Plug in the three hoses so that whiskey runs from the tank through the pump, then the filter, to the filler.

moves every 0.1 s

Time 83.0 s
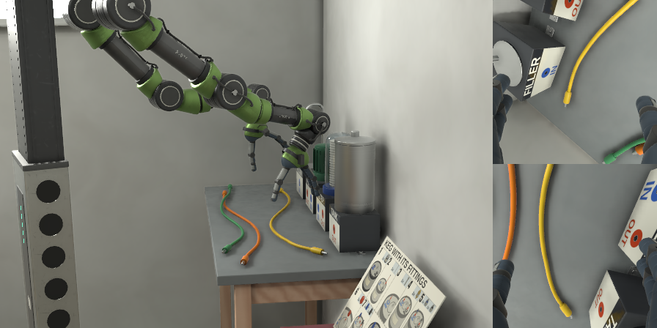C512 R536631760500600500590500544126t500425646i512574647m488574647e483545723 L518619853543588521421548462126t500575645i512426647m488426647e430556810

R498498499 L499499499t500499500i500501500m500501500
R496504499501500499500 L498499497501502500500t500491500i500509500m500509500
R493512500502501497500 L497500494501505500500t500488500i500512500m500512500
R488524499504501493500 L494502489502510499500t500489500i500511500m500511500
R484535496507503488500 L492503484503516499500t500489500i500511500m500511500
R477535487510503484500 L491504480504519499500t500489500i500511500m500511500
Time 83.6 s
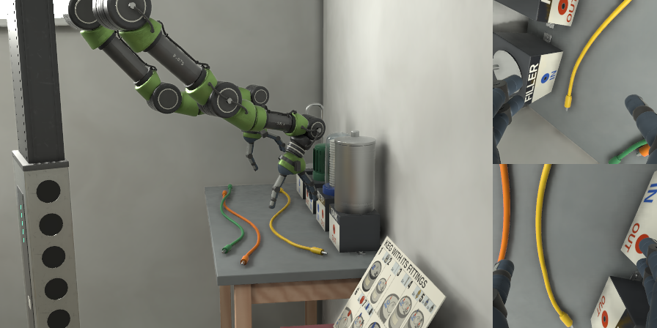C512 R534636760504600502590495543126t500425646i512574647m488574647e477553720 L518619851545587519419549468107t500563646i512438647m488438647e427559808

R472526477511504483500 L490503478505521499500t500489500i500511500m500511500
R466514467511504483500 L490503477505521499500t500489500i500511500m500511500
R459504460510503485500 L489503476505523499500t500489500i500511500m500511500
R452497455508502486500 L489504476505523499500t500489500i500511500m500511500
R448493454506502489500 L489504476505524498500t500489500i500511500m500511500
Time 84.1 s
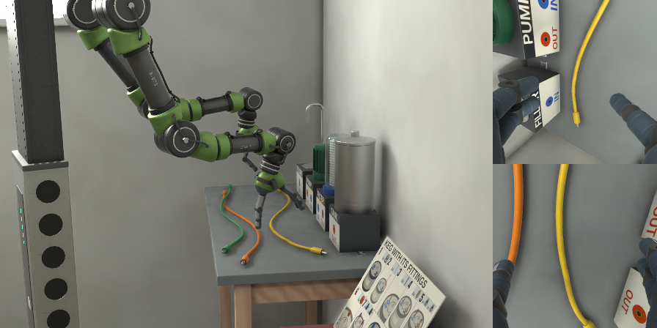C512 R521644747528595517588468535126t500425646i512574647m488574647e447576699 L514621841551586509414551499071t500545646i512456647m488456647e421565802

R446492453504502491500 L489504475505524498500t500489500i500512500m500512500
R445492454503501493500 L488503475506525499500t500488500i500512500m500512500
R445493454502501495500 L488502475506525499500t500488500i500512500m500512500
R446493454501501497500 L488502475506525499500t500495499i500504499m500504499
R446494454500502498500 L488502475505525499500i500502500m500502500
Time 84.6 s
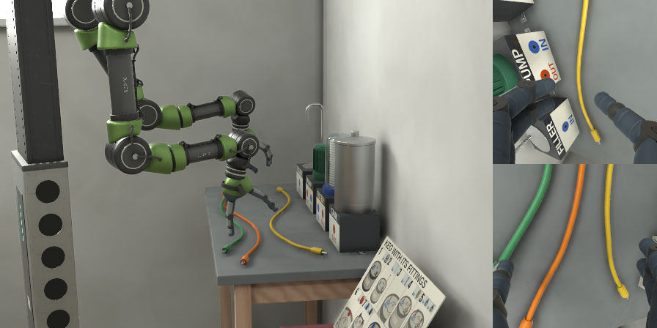C512 R502642730537591521585458532126t500425646i512574647m488574647e418581681 L510623831553585499419551529041t500529646i512471647m488471647e413571797

R446493454 L488502475505524499500t500496499i500503499m500503499
R446492455499502499500 L488501475505524499500t500483495i500513497m500513497
R447491456498502500500 L487501475505524498500t500496500i500504500m500504500
R451490460497502501500 L487501476506525498500t500492498i500507499m500507499
R459492468 L487501476506525498500t500506503i500497502m500497502
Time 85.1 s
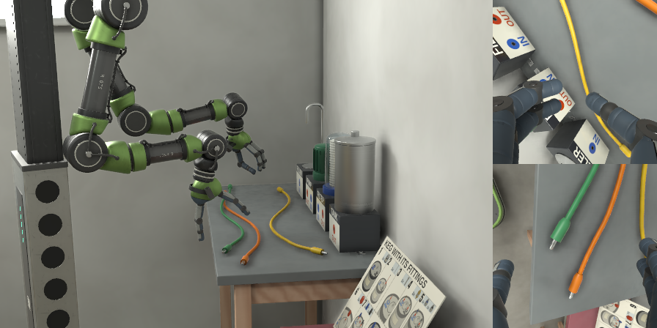C512 R481639711538590519585457530126t500425646i512574647m488574647e393576671 L506623821552584487435549558024t500520643i512479645m488479645e405575792

R470493477498501501500 L487500476506525499500i500498501m500498501
R483496487 L487501476506524499500t500505502
R492498494 L487500476506524499500
L487501475506524499500
L487500475506525499500
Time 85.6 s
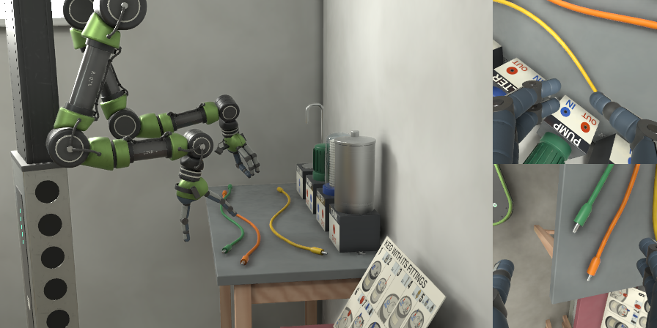C512 R471637704538591517586459530126t500425646i512574647m488574647e385573669 L501624811547585477460544581030t500524646i512477647m488477647e398577788

L486500475506525499500
L485499475506525499500
L485499476506524499500
L485500475506524499500
L486500476506524498500
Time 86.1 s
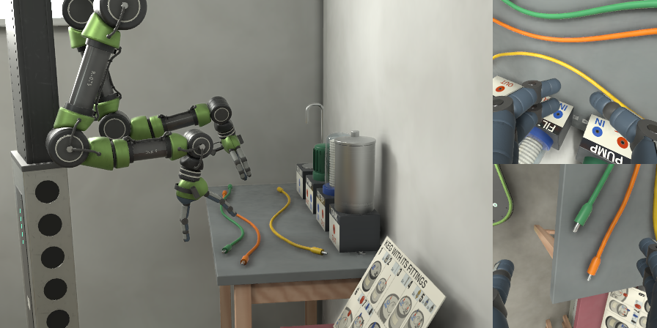C512 R471637704538591517586459530126t500425646i512574647m488574647e385573669 L495624800537588469494535593030t500524646i512477647m488477647e391579785

L486500475506525498500
L485500475506525498500
L484500475506524499500
L484501475506524499500
L484501476506524498500
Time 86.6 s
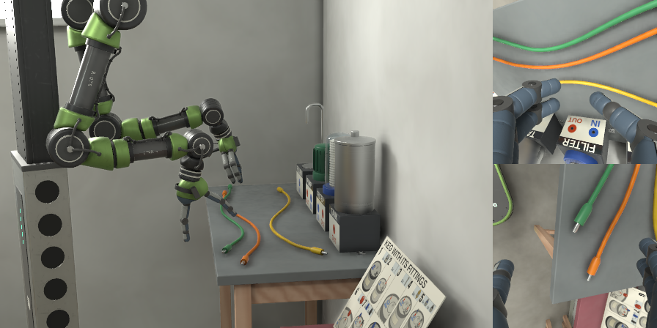C512 R471637704538591517586459530126t500425646i512574647m488574647e385573669 L490624789527590466527527592030t500524646i512477647m488477647e384580783

L484501475506525498500
L484501476506524498500
L484501475506524498500
L483501475506524498500
L483501475506525498500
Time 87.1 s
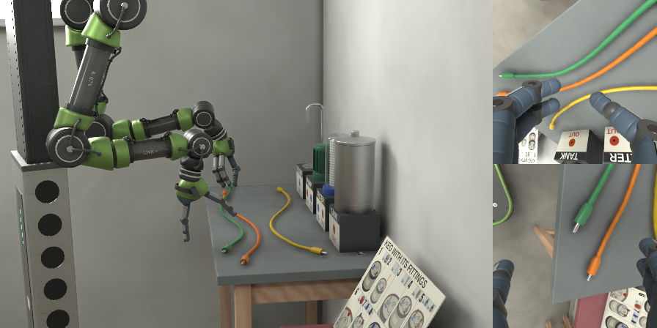C512 R471637704538591517586459530126t500425646i512574647m488574647e385573669 L484625780519592466555519582030t500524646i512477647m488477647e378581782

L483502475506525498500
L483502475506524498500
L483503476506524498500
L482503476506524498500
L482503476506525498500
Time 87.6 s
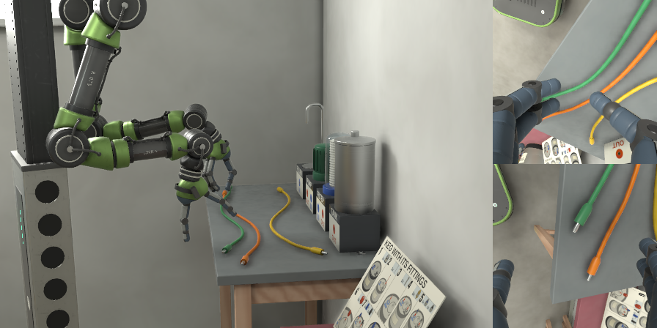C512 R471637704538591517586459530126t500425646i512574647m488574647e385573669 L477626769509595470582510557030t500524646i512477647m488477647e372581782

L482503476506525497500
L482504476506524497500
L482504476506524497500
L482504476505524498500
L482505477505524498500
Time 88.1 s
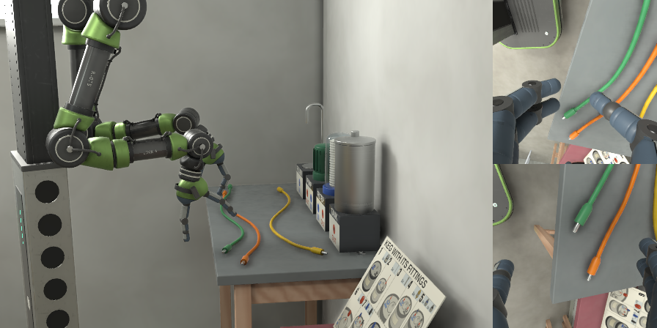C512 R471637704538591517586459530126t500425646i512574647m488574647e385573669 L471628761503597476595504530030t500524646i512477647m488477647e367581783

L483505479505522498500
L487504483504518498500
L490502488503513499500
L494501493502508499500
hold
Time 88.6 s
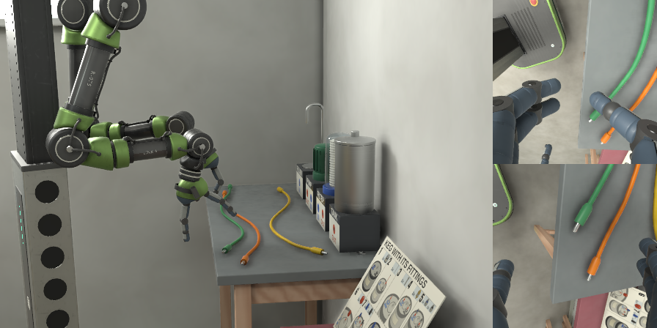C512 R471637704538591517586459530126t500425646i512574647m488574647e385573669 L465630753500598482600501503030t500524646i512477647m488477647e364581784

hold
hold
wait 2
R500501500 L499501500
R500506500e500507500 L499507500e500507500
R499515500e500515500 L499515500e500515500
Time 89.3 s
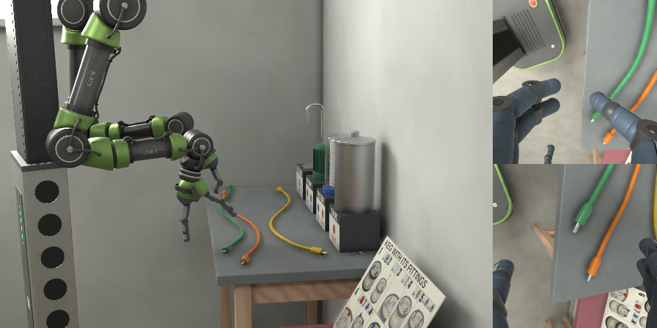C512 R471637704538591517586459530126t500425646i512574647m488574647e385573669 L465630753500598483600500502030t500524646i512477647m488477647e364581784

R499523500e500523500 L499523500e500523500
R499527500e500527500 L499527500e500527500
R499525500e500527500 L500525500e501527500
R499518500e500521500 L500518500e501521500
hold
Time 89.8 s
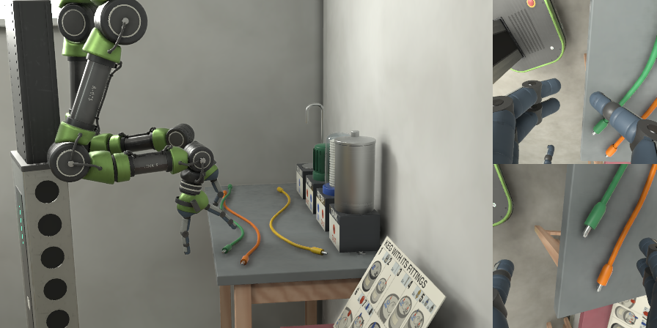C512 R471647704537591517586459530126t500425646i512574647m488574647e385583669 L465640753500598483600500502030t500524646i512477647m488477647e364590784

hold
L499501500
hold
hold
R500500500 B501500496
B504498484
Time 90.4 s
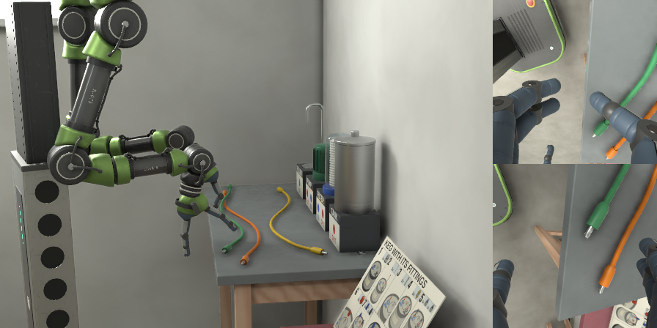C512 R471648703538591517586459530126t500425646i512574647m488574647e385584669 L465641753500598483600500501030t500524646i512477647m488477647e364592784

B508496467
B511494451
B513492440
B515491434
B515491433
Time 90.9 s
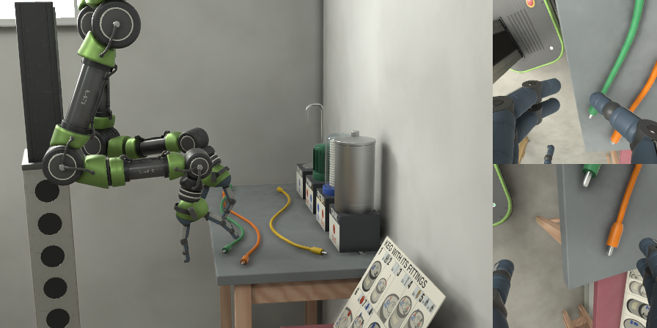C512 R473648686540591509590459514126t500425646i512574647m488574647e382584668 L476641736497598483599500483030t500524646i512477647m488477647e383592785

B514492438
B512493447
B509495461
B505497477
hold
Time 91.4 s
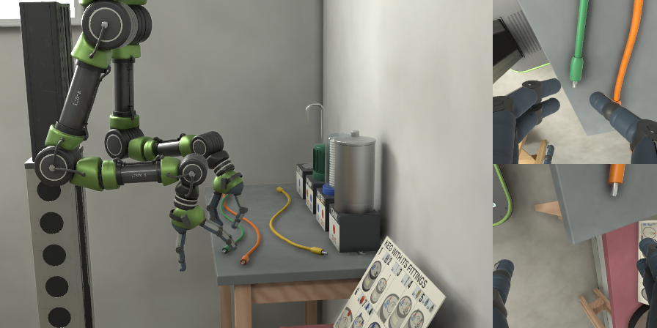C512 R472648670541591503591459498126t500425646i512574647m488574647e378584668 L483641718494598484594501467030t500524646i512477647m488477647e400592783

hold
hold
hold
hold
hold
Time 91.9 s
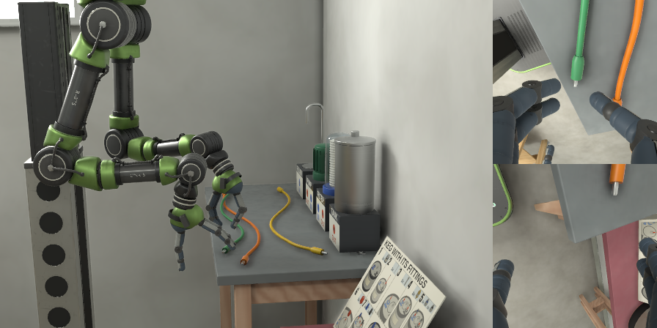C512 R471648670541591502591459498126t500425646i512574647m488574647e378584668 L482641718494598484594500466030t500524646i512477647m488477647e400592783

L500507500
L500514501
L501526503
L502534504
L502536503
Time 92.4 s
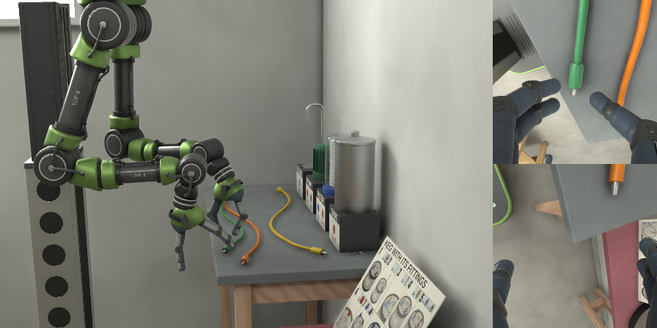C512 R471648669541591502591459498126t500425646i512574647m488574647e378584668 L483646718494598484594500466030t500524646i512477647m488477647e400592783

L501532502
L500525501
L500518501
hold
L499505500
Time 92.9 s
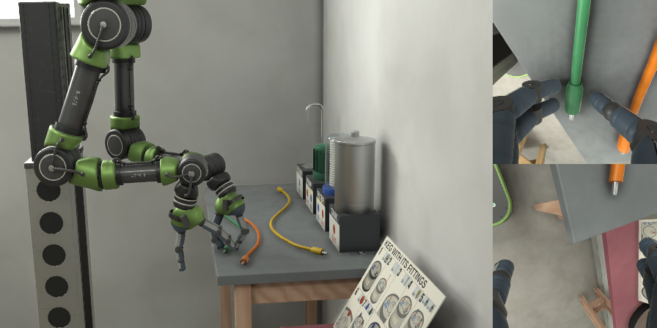C512 R471648669541591502591459498126t500425646i512574647m488574647e378584668 L484658719494598484594501466030t500524646i512477647m488477647e400592782

hold
L499500500
hold
Li500499500
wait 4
Lt500495500i500505500m500505500
hold
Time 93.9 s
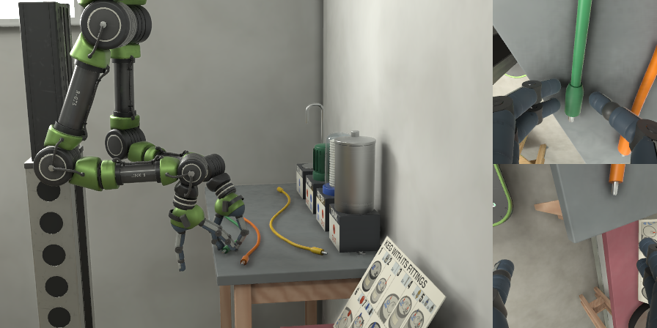C512 R471648669541591502591459498126t500425646i512574647m488574647e378584668 L484658719494598484594500466027t500522646i512478647m488479647e400592782

Lt500495500i500505500m500505500
Lt500495500i500505500m500505500
Lt500495500i500505500m500505500
Lt500495500i500505500m500505500
Lt500499500i500505500m500502500
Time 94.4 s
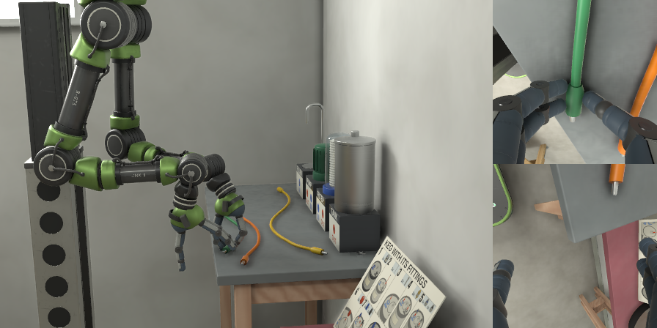C512 R471648669541591502591459498126t500425646i512574647m488574647e378584668 L484658719494598484594500466015t500516646i512484647m488484647e400592782

L499500501t500498499i500501499
Lt500487494i500509496m500510496
Lt500475488i500517493m500519492
Lt500469482i500523489m500525488
Lt500472484i500524489
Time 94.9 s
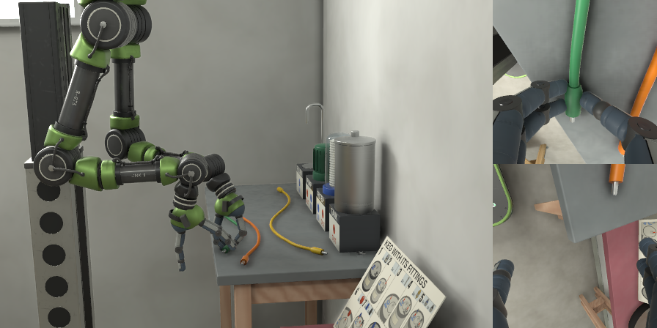C512 R471648669541591502591459498126t500425646i512574647m488574647e378584668 L484658719494598484594500466011t500513644i512485646m488485647e400592782

L500495500i500525488m500525488
L500486500500499500500t500474486
L504480501500495500500
L510480503500488500500
L516484504500481500500
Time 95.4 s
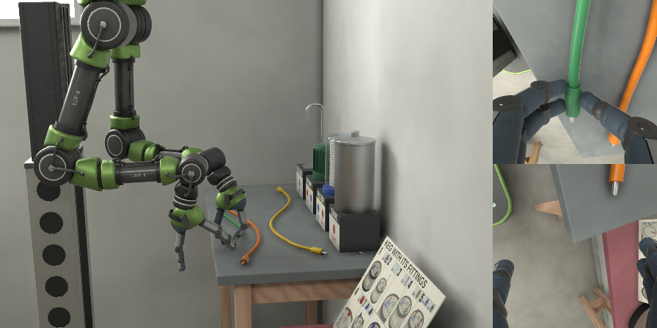C512 R471648669541591502591459498126t500425646i512574647m488574647e378584668 L485653719495598483596500471011t500513644i512485646m488485647e400592782

L521488505500477500500
L523490505500475500500
L524491505500475499500
L523491505500474499500
L523491505500474499500
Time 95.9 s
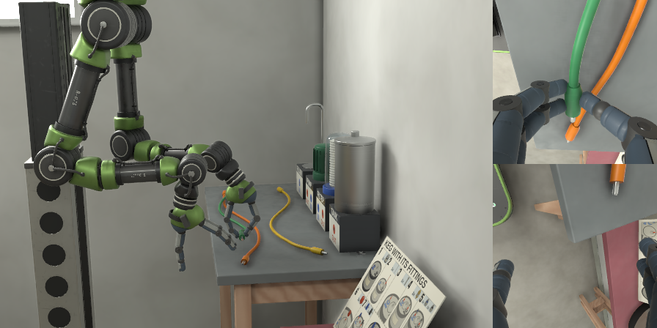C512 R471648669541591502591459498126t500425646i512574647m488574647e378584668 L495649721501598482600500508011t500513644i512485646m488485647e405592779

L523491505500474500500
L523492505501474500500
L523491505501474500500
L523492505501474500500
L522491505500475499500
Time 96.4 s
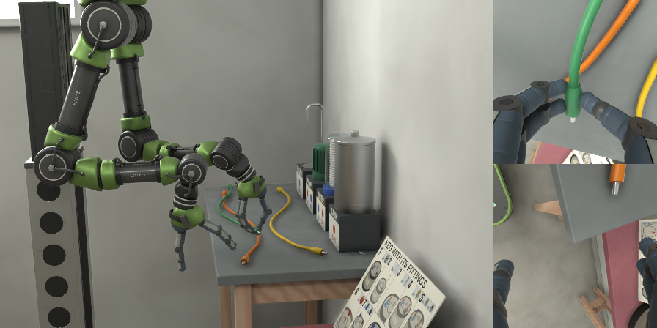C512 R471648669541591502591459498126t500425646i512574647m488574647e378584668 L505646724507598484590500543011t500513644i512485646m488485647e412592774

L523491505500475499500
L523491505500474499500
L523492506500474500500
L523492507500474500500t500475487i500526487m500526487
L523492508500474500500
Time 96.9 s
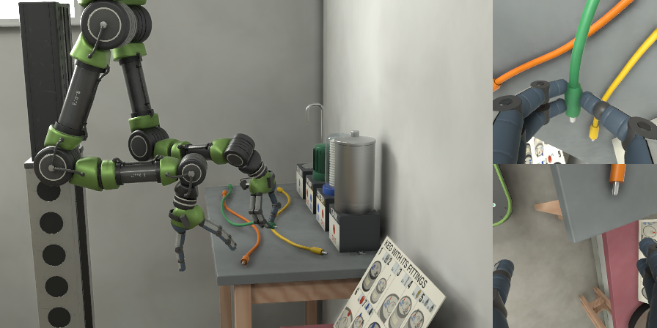C512 R471648669541591502591459498126t500425646i512574647m488574647e378584668 L514643726513598487569500572011t500513644i512485646m488485647e422590768

L523491510501474500500
L523491512501474500500
L524491516500475500500
L524492520500475500500
L525493529500475500500
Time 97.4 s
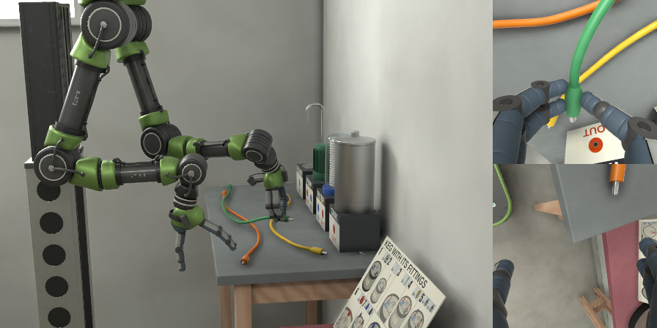C512 R471648669541591502591459498126t500425646i512574647m488574647e378584668 L524639732516598493540500592011t500513644i512485646m488485647e432587763

L526493538500475500500
L524494550500478500500
L520496560500483499500
L516499568501488499500
L513500572501491500500
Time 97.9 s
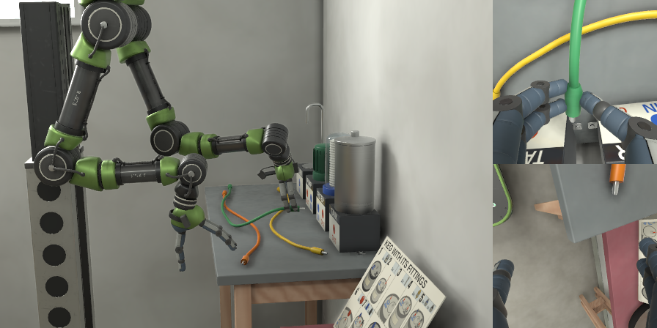C512 R472648669541591502591459498126t500425646i512574647m488574647e378584668 L533638754518598497514500599011t500513644i512485646m488485647e439586766

L512501573501493500500
L511501573500494500500
L511507567500492500500
L511516556500488499500
L510523539501485499500
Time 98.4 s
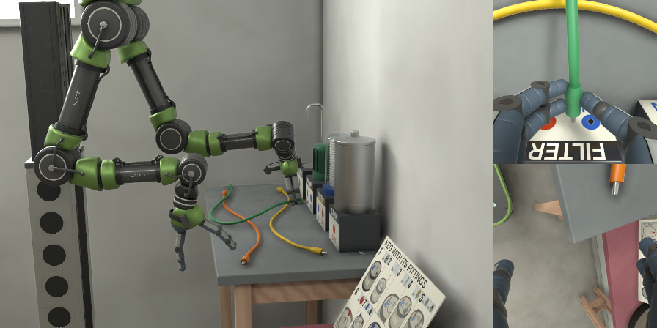C512 R471648670541591502591459498126t500425646i512574647m488574647e378584668 L537640779518598498504501600011t500513644i512485646m488485647e441586773

L508524523501486499500
L505518510501489500500
L502510503
Lt500476488
L499501500
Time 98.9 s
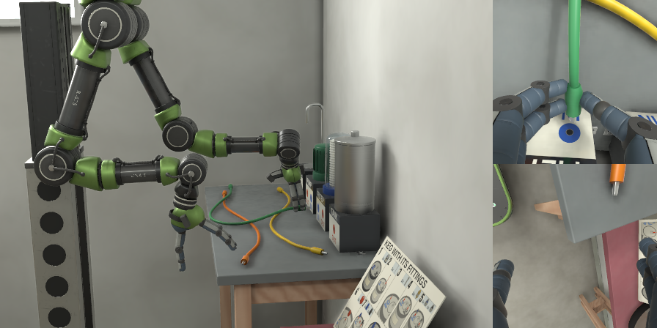C512 R472648669541591502591459498126t500425646i512574647m488574647e378584668 L540647785518598502490500600011t500513644i512485646m488486647e445584774

hold
hold
L505500500500503499500
L510500501499505499500
L515500501499505499500
L517500502499504500500
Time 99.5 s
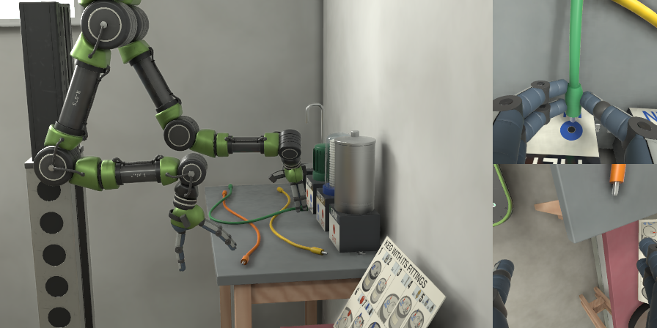C512 R471648669541591502591459498126t500425646i512574647m488574647e378584668 L542648785519598501494501600011t500513644i512485646m488486647e447583774

L516499502500502500500
L513499502
L508499501
hold
L501499500
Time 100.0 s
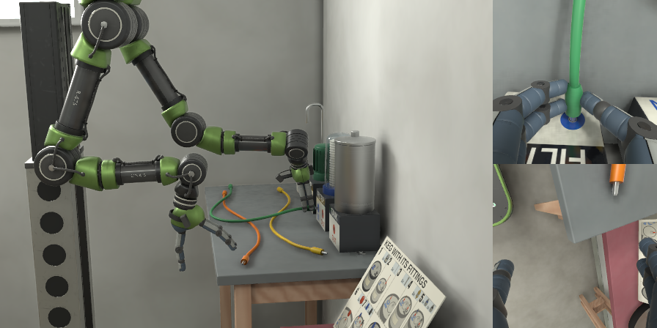C512 R472648669541591502591459498126t500425646i512574647m488574647e378584668 L547648786518598500496501600011t500513644i512485646m488486647e452580774

hold
hold
L500499500
L502499500
L505499500
L509499501
